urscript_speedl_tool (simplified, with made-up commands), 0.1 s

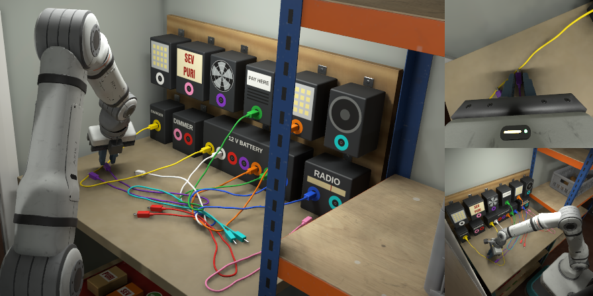R -279 636 1371, -23 87 44, 89 0 46, 17. Camera 667, 2 40 92, 100 -4 0

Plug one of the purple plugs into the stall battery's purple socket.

speedl(in_tool([-0.027, 0.004, 0.037, 0.00, 0.00, 0.00]), a=5)
rq_move(215)
